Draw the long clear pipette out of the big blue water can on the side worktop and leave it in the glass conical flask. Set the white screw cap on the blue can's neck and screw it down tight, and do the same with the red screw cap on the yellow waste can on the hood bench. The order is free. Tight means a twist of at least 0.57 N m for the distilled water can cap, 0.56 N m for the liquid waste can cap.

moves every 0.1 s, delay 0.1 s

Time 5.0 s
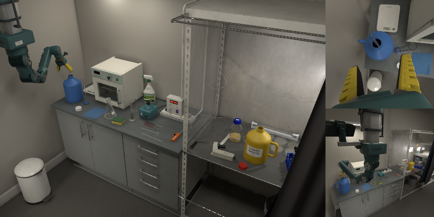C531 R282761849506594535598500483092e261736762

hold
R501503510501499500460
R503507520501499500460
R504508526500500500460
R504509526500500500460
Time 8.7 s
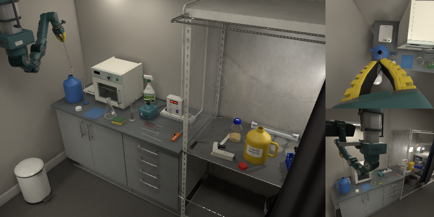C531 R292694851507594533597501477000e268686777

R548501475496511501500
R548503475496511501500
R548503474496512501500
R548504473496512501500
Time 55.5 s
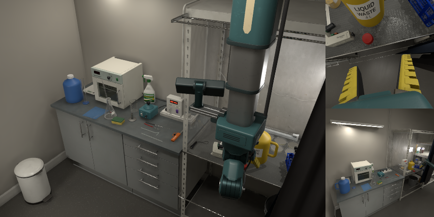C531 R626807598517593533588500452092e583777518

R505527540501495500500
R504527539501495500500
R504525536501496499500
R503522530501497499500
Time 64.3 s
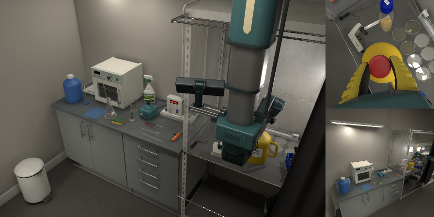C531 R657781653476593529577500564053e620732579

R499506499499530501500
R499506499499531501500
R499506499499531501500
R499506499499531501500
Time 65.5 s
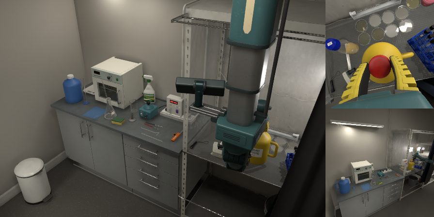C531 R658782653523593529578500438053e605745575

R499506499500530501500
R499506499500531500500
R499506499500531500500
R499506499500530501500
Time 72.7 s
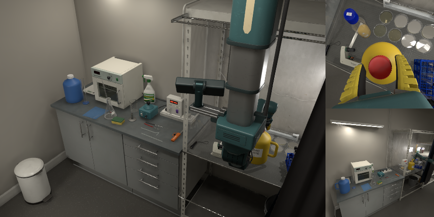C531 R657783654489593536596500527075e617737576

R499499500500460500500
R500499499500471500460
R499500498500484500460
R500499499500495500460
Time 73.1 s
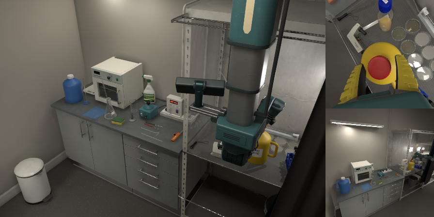C531 R657783653472593525569501573071e623726582

R500501500500500500460
R500500501500500499460
R500500501500500499490
R500500501500502500490
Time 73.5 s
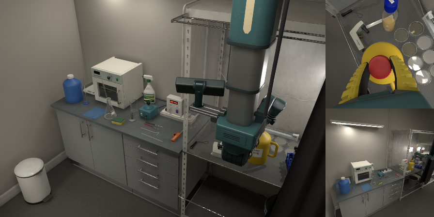C531 R657783653472593525567501574053e623726583

R500502501500508500490e497512496
R500504500500515500500
R500505500500523500500
R500507500499530500500
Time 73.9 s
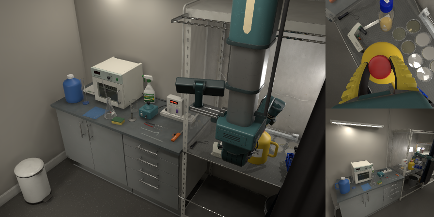C531 R657783653475593528575501566053e621730581

R500507500499534500500
R500507500499535500500
R500507500499534500500
R500507499499534500500
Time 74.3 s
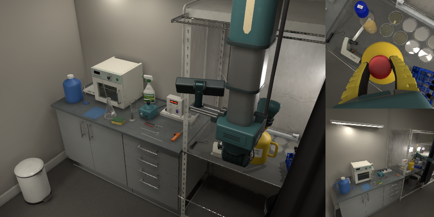C531 R657783653493593537598501518053e613741574

R500507499500534500500
R500507499499535500500
R500507499499535500500
R500507499500534500500
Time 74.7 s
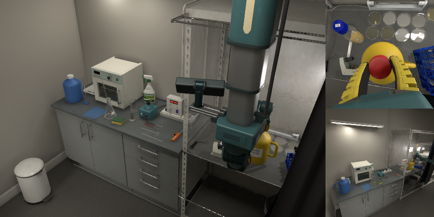C531 R658783653512593535595500468053e608746574

R500507499499534500500
R500507498499534500500
R499507498500534500500
R499507498499535500500
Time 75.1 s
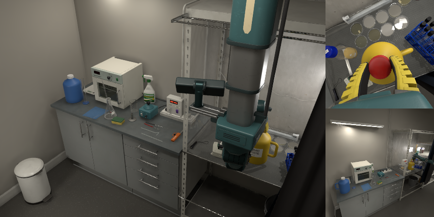C531 R658783653527593525567500426053e604745577

R499507498499535501500
R499507498500533500500
R499507498499527500500
R499507498499520501500
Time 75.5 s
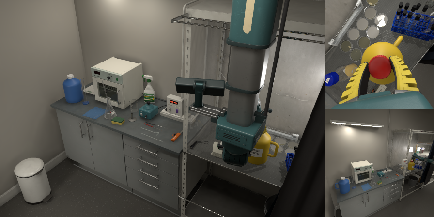C531 R658783653536593511529500404053e603742581

R499507499500511500500
hold
Re501506502
hold
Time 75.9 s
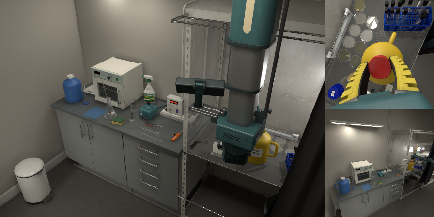C531 R658783653538593505511500401053e603739584

hold
R499503500500500500516
R499501501
R500499501
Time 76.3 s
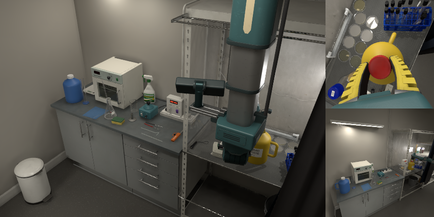C531 R658784653537593505511500401056e603739584

R500496501500499500500
R501492500500491500500
R502486501500481500500
R502483502500470500500
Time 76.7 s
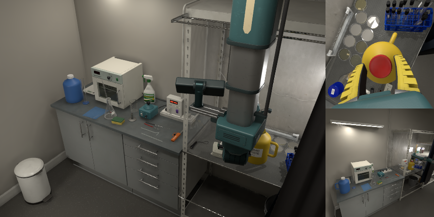C531 R658782653537593507517500401070e603739584

R501485503500462500472
R500491502500458500500
R499497502500457500500
R499500501500457500500
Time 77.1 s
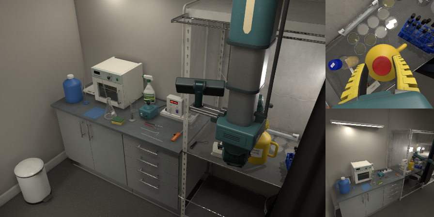C531 R659776654527593527570500429052e606743577

R498500501500457500500
R497500501500456500500
R497500501500458500500
R498500500500466500500
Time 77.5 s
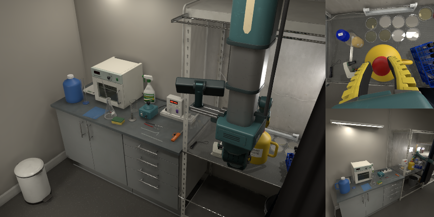C531 R658776655508593537598500478043e610742575

R499500500500475500500
R499506499499487500500
R499512499499496501500
R499513499
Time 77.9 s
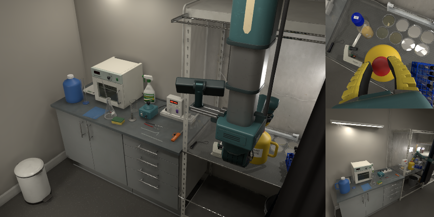C531 R657777654493593537599500517043e614739576

R499513498499501501500
R499513498498505501500
R499514498498509501497
R499516498498515501500
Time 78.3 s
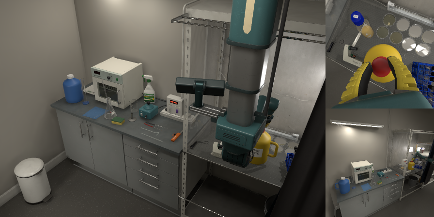C531 R657778655494593537599501514044e614739576

R499518497498519501500
R499521496498521501500
R498524496498521501500
R498527495497518501500
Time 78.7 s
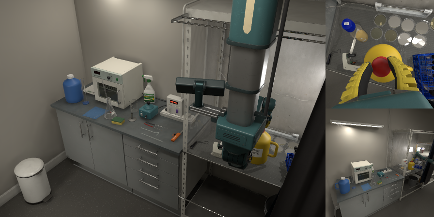C531 R658778655503593537599501489044e611742575

R497529495496513502500
R497529495496507502500
hold
hold
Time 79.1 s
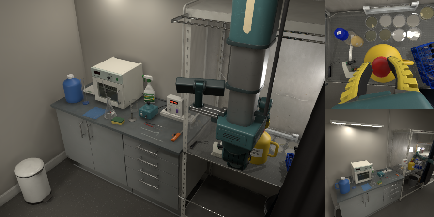C531 R658778655511593535596500471044e609744575

R496530494
R496532494497501502500
R496532494497503502500
R496532494496506502500
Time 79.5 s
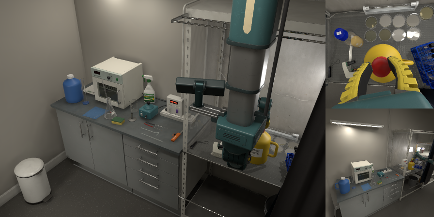C531 R658778655511593536596500470045e609744575

R496532494496509502500
R496532494496511502500
R496532493497513502500
R497532493497513502500
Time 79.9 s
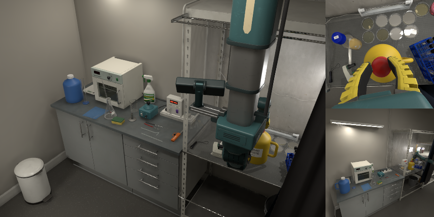C531 R658778654515593534592500460045e608744575

R497532493497513503500
R497532493496514503500
R497532493496515502500
R497532493497515502500
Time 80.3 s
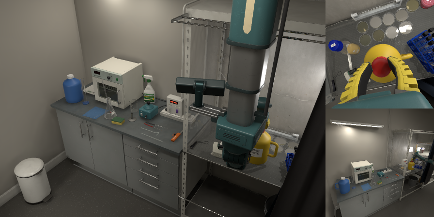C531 R658778654520593531584500446045e607744576

R497532493497515503500
R497533492497515503500
R496533491497515503500
R495533490497515503500
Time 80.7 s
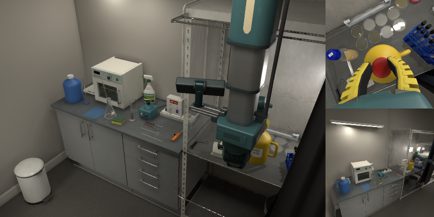C531 R659778655527593527572499430044e605744578

R494533490497513503500
R493533490497510503500
R493533490496507504500
hold
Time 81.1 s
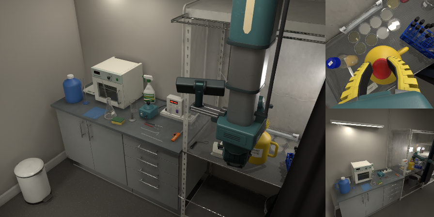C531 R660778655531592524563499422042e605744578

hold
R495522494498504503500
R498512497499504502515
R499502499500503502500
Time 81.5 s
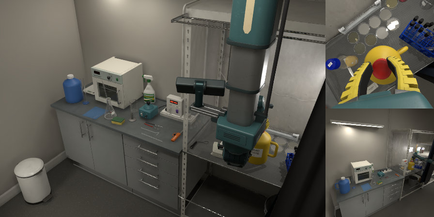C531 R660778655530593523561499421041e605742579

R498493499501502501540
R497486494501502500540
R494483489501501500500
R490489482501496500500
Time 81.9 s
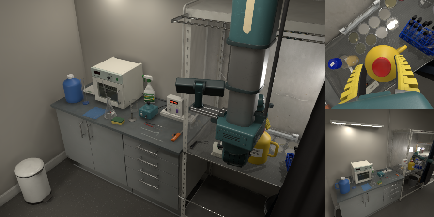C531 R659774653530593523560500420086e604742578

R487495478501490499500
R484500471501484499500
R481502466501481499500
R480503464501481498500
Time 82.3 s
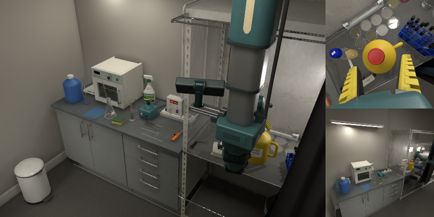C531 R654772644527592529571501429092e602750570

R481503469501483499500
R486502477500487500500
R491502484500491500500
R496501492500495500500
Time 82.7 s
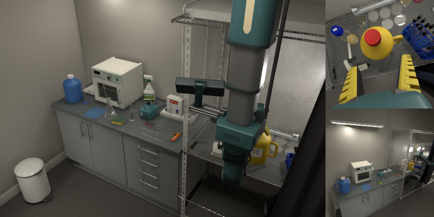C531 R646772630521590537587501450092e598760556

hold
hold
hold
hold
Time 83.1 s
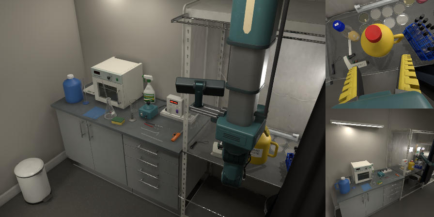C531 R645772629520590538588501453092e598760555

hold
hold
hold
hold
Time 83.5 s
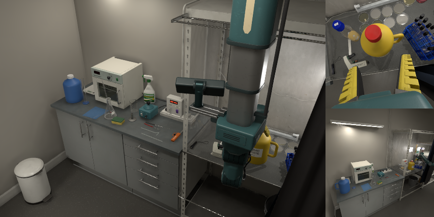C531 R645773629520591538588501453092e598760555

hold
hold
hold
hold
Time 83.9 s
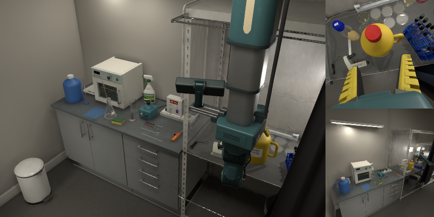C531 R645773629520591538588501453092e598760555

hold
hold
hold
hold
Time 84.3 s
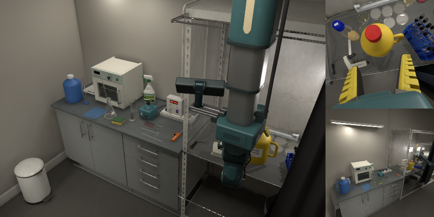C531 R645773629520591538588501453092e598760555

hold
hold
hold
hold
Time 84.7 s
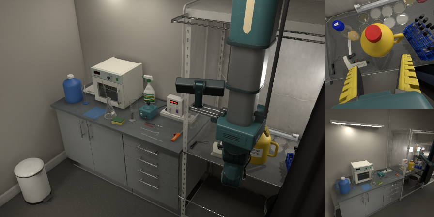C531 R645773629520591538588501453092e598760555

done
